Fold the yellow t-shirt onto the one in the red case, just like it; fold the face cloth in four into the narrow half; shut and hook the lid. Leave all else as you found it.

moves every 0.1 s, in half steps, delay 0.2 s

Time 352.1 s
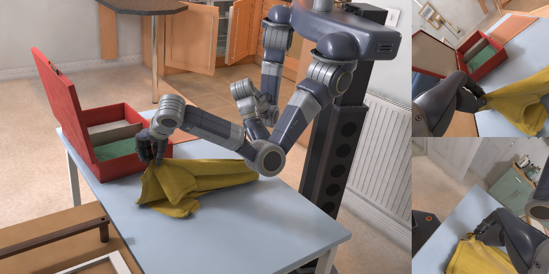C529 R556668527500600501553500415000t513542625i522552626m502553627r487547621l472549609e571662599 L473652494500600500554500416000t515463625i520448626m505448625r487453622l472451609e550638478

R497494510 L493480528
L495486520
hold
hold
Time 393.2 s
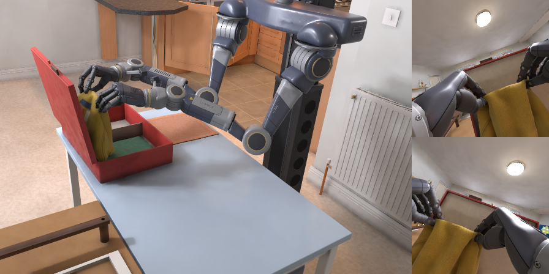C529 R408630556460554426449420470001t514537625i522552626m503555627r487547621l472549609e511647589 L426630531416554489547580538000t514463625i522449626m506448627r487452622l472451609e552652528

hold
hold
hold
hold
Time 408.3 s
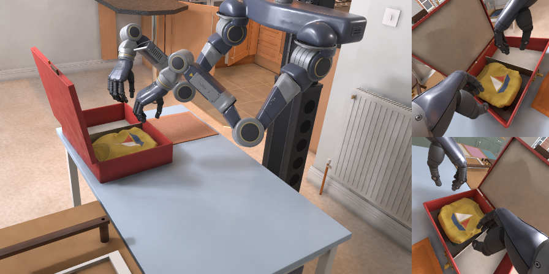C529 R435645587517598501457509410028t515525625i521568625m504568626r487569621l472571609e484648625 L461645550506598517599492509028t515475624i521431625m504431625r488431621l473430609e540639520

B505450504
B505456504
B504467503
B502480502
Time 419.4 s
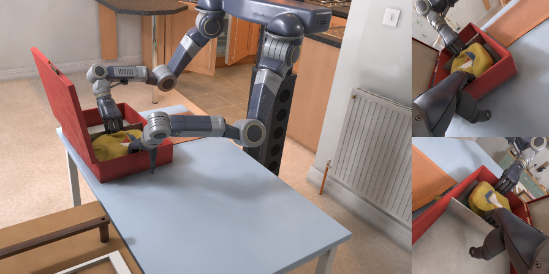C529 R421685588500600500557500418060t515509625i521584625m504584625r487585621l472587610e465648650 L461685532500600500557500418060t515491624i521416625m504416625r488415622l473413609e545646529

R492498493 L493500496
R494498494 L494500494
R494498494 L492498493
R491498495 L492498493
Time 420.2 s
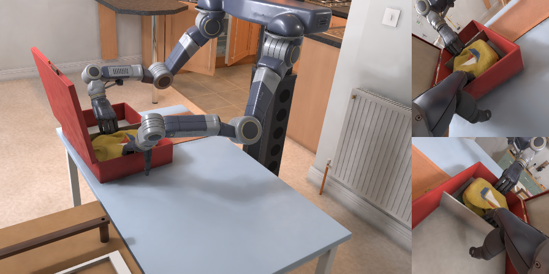C529 R417685585500600500557500418060t515509625i521584625m504584625r487585621l472587610e461645647 L457685529500600500557500418060t515491624i521416625m504416625r488415622l473413609e541643528

R491498495 L493500496
R494498494 L492498493
R494500494 L492498493
R491498495 L494500494
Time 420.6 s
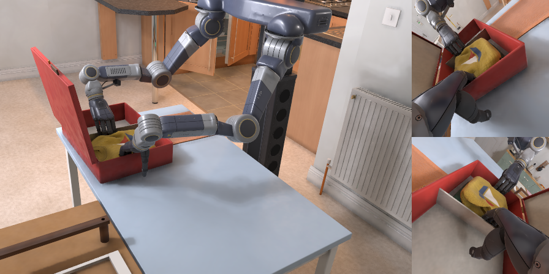C529 R415685584500600500557500418060t515509625i521584625m504584625r487585621l472587610e459643646 L454685527500600500557500418060t515491624i521416625m504416625r488415622l473413609e539642527

R491498495 L493500496
R494498494 L491498495
R494500494 L492498493
R493498496 L496498495
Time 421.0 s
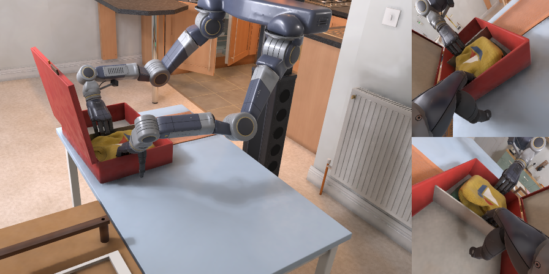C529 R413685583500600500557500418060t515509625i521584625m504584625r487585621l472587610e458641644 L452685526500600500557500418060t515491624i521416625m504416625r488415622l473413609e536640526

Lm499499500
hold
hold
hold
R502500501
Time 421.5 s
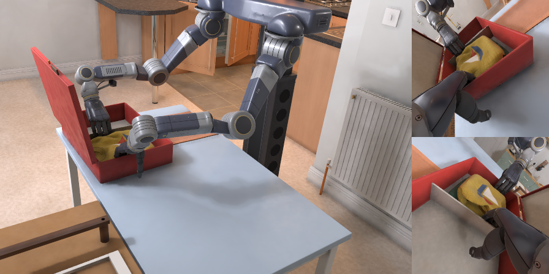C529 R412685582500600500557500418060t515509625i521584625m504584625r487585621l472587610e457640644 L452685525500600500557500418060t515491624i521416625m504416625r488415622l473413609e536639526

Rt500492500i500508500m500508500r500508500l500507498 Lt500508500i500491500m500490500r500491500l500495499
L502500501t500511500i500489500m500485500r500489500l500493498
Rl500506498 Lm501485500
R503498502 Lm501488500
R505500503i500503500m500504501 L501500505m501489500r500497500
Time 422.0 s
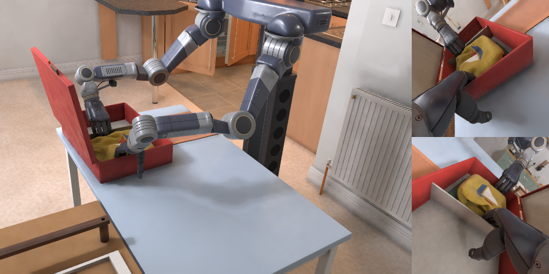C529 R412685582500600500557500418072t515502625i521590625m504589625r487591622l472593608e457640644 L452685525500600500557500418076t515499625i521407625m504408625r488407622l473408608e536639526

Le502496497
R506500501i500503500 L504502505
R508502502501500498500i500503500m500504500 L505502508m500493499
R510502503 L507502509
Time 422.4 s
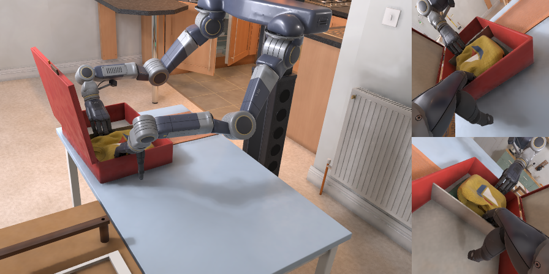C529 R412685582500600500557500418075t515501625i521591626m504591626r487592621l472594607e457640644 L452685525500600500557500418083t515502624i521405625m504403626r488404622l473406607e536639526

R513500505 L510502511m500495499
R515500506i500503500m501504500 L512502512r500501500
R516500507i500503499 L514500511m501497500
R517500510 L516500512498500499500
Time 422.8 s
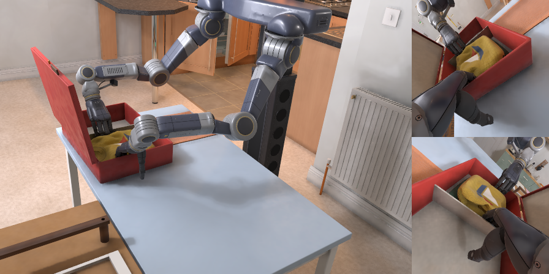C529 R414685583500600500557500418076t515501625i521592626m504592625r487592621l472594607e458642645 L453685526500600500557500418084t515502624i521405625m504402625r488404622l473406607e538641526

R519500511500500500500i501503499 L518500513m501498500
R519500511 L520502514m500500501
R521500512i501499500m500500499 L520500514m500502501
R515500509 L515500509m500503501
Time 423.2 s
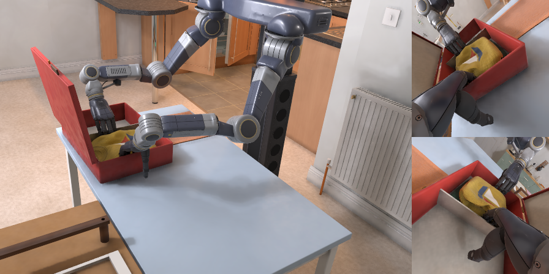C529 R417685585500600500557500418079t515501625i521595625m504594626r487592621l472594607e461645647 L456685528500600499558500418085t515502624i521405625m504399625r488404622l473406607e541644528

R509500505i500498501m500499500 Lm500504500
L503502502m500504500
Ri500498501m500498501 Lm500504500
Lm501504500
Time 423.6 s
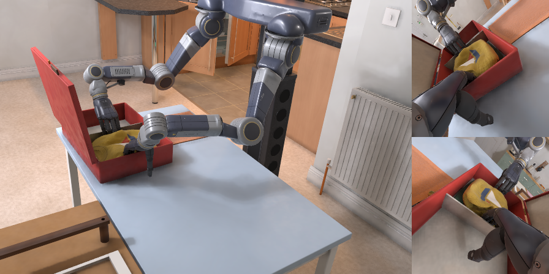C529 R419685587500600500557500418078t515501625i521594626m504594625r487592621l472594607e463646648 L458685530500600500558500418083t515502624i521405625m504402625r488404622l473406607e543645528

hold
Ri500498500 Lm500503500
Rt500503500i500497500m500496500r500495500l500496501 Lt500496500i500505500m500504500r500504500l500507502
Rt500504500i500491500l500495502 Lt500489500i500511500m499505500r500511500
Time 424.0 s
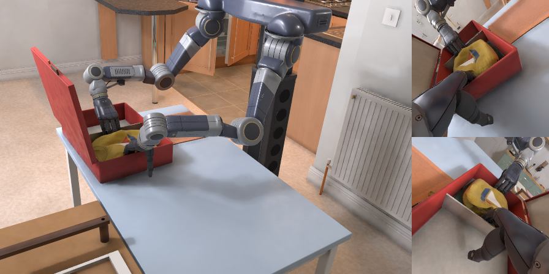C529 R419685587500600500557500418077t515501625i521593626m504592626r487592621l472594607e463646648 L458685530500600500557500418082t515502624i521405625m505406625r488404622l473406607e543645528

R499500502i500496500m500495500r500495500l500495501 Li500506500m500505500
Rt500504500i500496500m500495500r500496500l500498500 L502498501t500496500i500505500m500505500r500505500
R500496500t500504500i500497500 L502496501500502500500t500497500i500503500m500505500r500502500
Rt500504500 Li500503500m500501500r500503500l500503500
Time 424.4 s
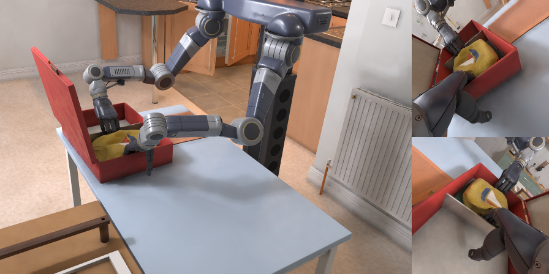C529 R419686587500600500557500418067t515505625i521588626m504587626r487587621l473587609e463646648 L458685530500600499557499418065t515492624i521413625m504412625r488415622l472413609e543645528

Rt500500499i500501500r500497500l500497500 Lt501489500i500506500m500502500r500504500l500504500
R502496501t500506500i500498500m500497499r500495500l500495500 L503496502t500498500i500502500
R502494501t500501500i500499500m499500500r500501500l500501500 Lt500501500i500499500m500502500r500498500l500498500
R502490501t500506500i500497499m500498499r500497500l500497500 L503492499l500498500
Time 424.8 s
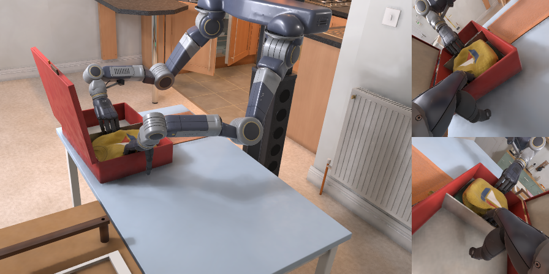C529 R419685587500600500557500418059t515510624i521585626m504583625r487582621l473583609e463646648 L459685530500600500557500418055t515487625i521418625m504415625r488418622l472417609e543645528

R502486501t500499500i500500499m500501500r500503500l500503500 L503486499t500503500l500498500
R502478501i500501500m500501500 L502478501l500499500
R502472501 L502472501e497488489
R502466501 L502466501e497486486
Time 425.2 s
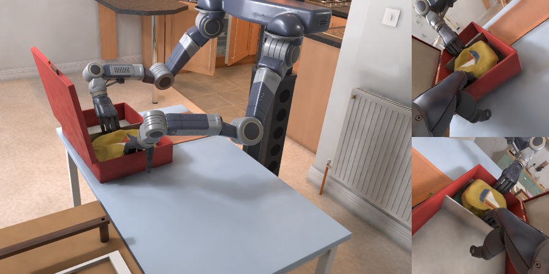C529 R419682587500600500557500418058t515511624i521584625m504584625r487584621l473586609e462646648 L459682530500600500557499418060t515490625i521416625m504416625r488415622l472414609e543644528

R503462499 L502462501
R503460499 L502460501
R502460501502500501500 L502460501
R502460501 L502460501
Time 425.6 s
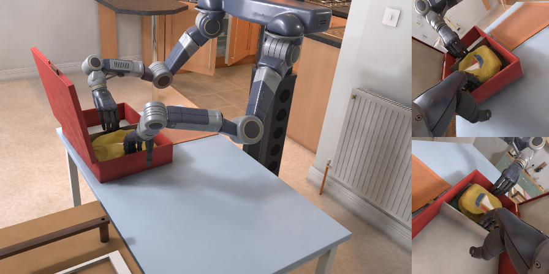C529 R419673587500600500557500418060t515510624i521585625m504584625r487585621l473587609e461644648 L459673530500600500557500418060t515491625i521416625m504416625r488415622l472413609e542642525

R502462501500502500500e486488501 L502460501500498500500
R503464499500512500500e494496506 L502464501502488501500
R504466500500524500500 L501466503502476501500
R505466499500528500500 L501466505500470500500
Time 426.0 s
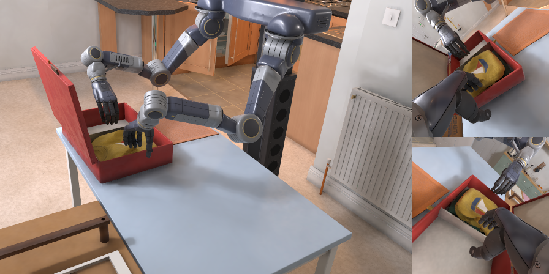C529 R419666587500600501554501416060t515510624i521585625m504584625r487585621l473587609e459642648 L458666530500600500560500420060t515491625i521416625m504416625r488415622l472413609e541640524

R507466497500530500500 L500466507500470500500
R509466496500530500500 L499466509500470500500
R510466494500530500500 L498466511500472500500
R510466494500530500500 L497466512500472500500
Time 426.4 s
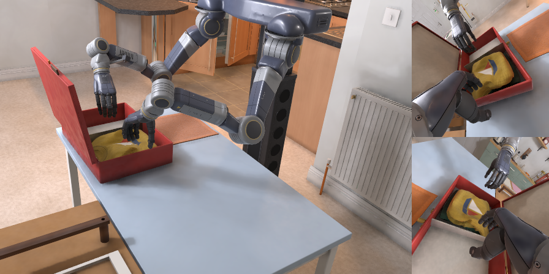C529 R420658586500600501533501406060t515510624i521585625m504584625r487585621l473587609e461645649 L458659531500600500577500436060t515491625i521416625m504416625r488415622l472413609e543642525

R511466493499528502500 L497466512500470500500
R511466493499528502500 L499464513500470500500
R511466493500528500500 L499466513500474500500
R507478497500518500500 L499480509500484500500
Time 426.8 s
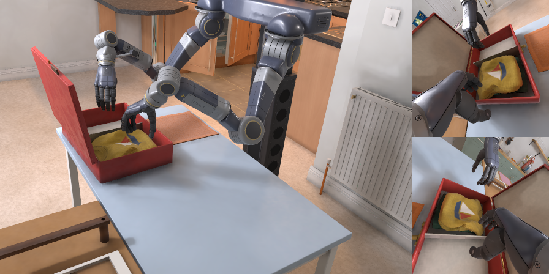C529 R422651584500600500511500401060t515510624i521585625m504584625r487585621l473587609e463646648 L457651534500600500589500455060t515491625i521416625m504416625r488415622l472413609e542643526

hold
R502500501
hold
hold
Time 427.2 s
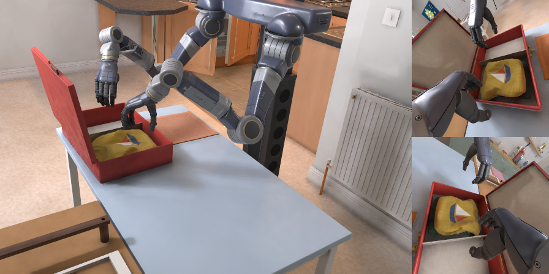C529 R423648584500600500503500400060t515510624i521585625m504584625r487585621l473587609e463646648 L457649535500600500592500461060t515491625i521416625m504416625r488415622l472413609e542642526

hold
R502500501500496500500 L503500499500502500500
R499504502500494500500 L502504497500506500500
R496508502500492500500 L500506493500508500500
R495508501500490500500 L500508493499510502500
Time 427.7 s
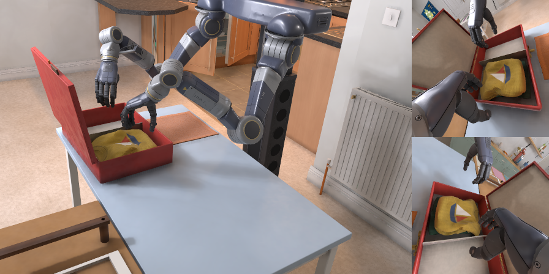C529 R423649584500600500505500400060t515510624i521585625m504584625r487585621l473587609e463646648 L457649535500600500592500460060t515491625i521416625m504416625r488415622l472413609e542642526

R495508501500490500500 L500508496499510502500
R496508502500490500500 L500508496500508500500
R496508502500490500500 L500508496500508500500
R496508502500490500500 L501508494500510500500
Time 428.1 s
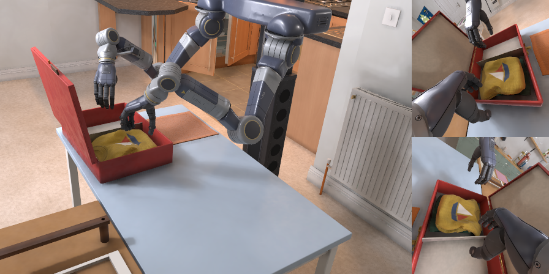C529 R421651584500600500512500401060t515510624i521585625m504584625r487585621l473587609e462645648 L457651533500600500589500454060t515491625i521416625m504416625r488415622l472413609e542642525

R497508501500490500500 L501508494500510500500
R497508501500492500500 L500508496500510500500
R497508501500492500500 L500508496500510500500
R495508501500490500500 L500508496500508500500
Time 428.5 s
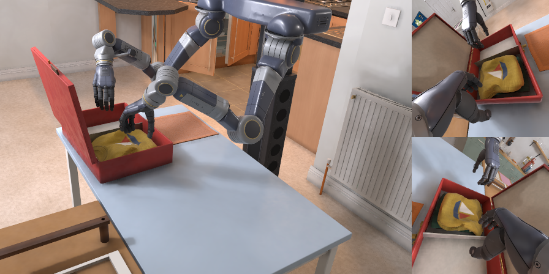C529 R420653584500600500520500402060t515510624i521585625m504584625r487585621l473587609e461644648 L456653532500600500584500446060t515491625i521416625m504416625r488415622l472413609e542641525

R495508501500490500500 L500508496500508500500
R496508502500490500500 L500508496500510500500
R499508502499490502500 L502508497500510500500
R499508502499490502500 L502508497500510500500
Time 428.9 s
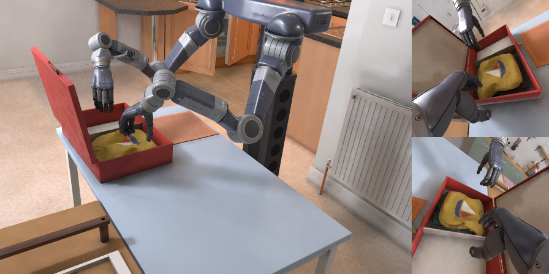C529 R418655584500600501527500404060t515510624i521585625m504584625r487585621l473587609e459643648 L456655530500600500581500441060t515491625i521416625m504416625r488415622l472413609e541641524

R497508501500492500500 L502508497499510502500
R496508502500492500500 L500510496500508500500
R497508501500490500500 L500510496500508500500
R497510501500490500500 L501508498500510500500
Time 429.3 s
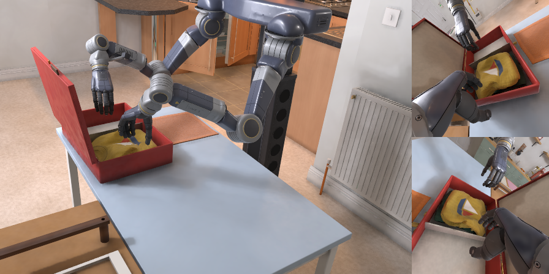C529 R417658585500600500535500406060t515510624i521585625m504584625r487585621l473587609e459642647 L456658529500600500576500435060t515491625i521416625m504416625r488415622l472413609e541640524

R499510502500490500500 L501508498500510500500
R499508502498490499500 L502510497500510500500
R499508502500490500500 L501510498500510500500
R499510502500490500500 L501510498500510500500e497490493
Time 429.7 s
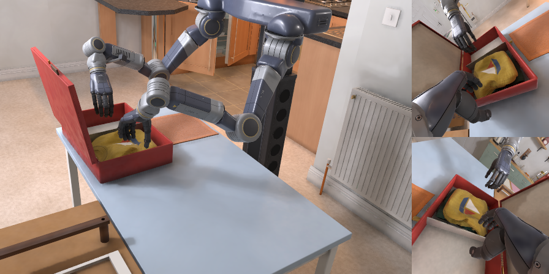C529 R416660585500600500542500409060t515510624i521585625m504584625r487585621l473587609e458641647 L456660528500600500571500429060t515491625i521416625m504416625r488415622l472413609e540639523

R499510502500490500500 L501508498499510502500
R500508500500490500500 L502508497499508502500
R502510501500490500500 L503510499500510500500
R502510501500490500500 L503510499500510500500
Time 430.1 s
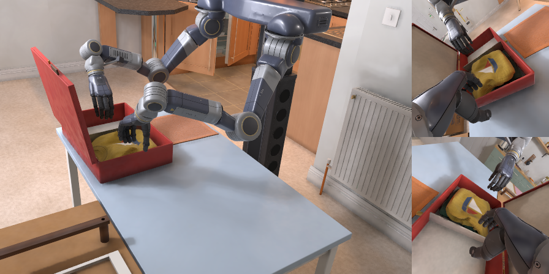C529 R416662585500600500548500412060t515510624i521585625m504584625r487585621l473587609e457640647 L455662528499600500566500425060t515491625i521416625m504416625r488415622l472413609e539638523

R502510501500490500500 L500510500500510500500
R501510503500490500500 L500510500500510500500
R499508502500492500500 L502510501500508500500
R502508501500494500500 L503510499500506500500
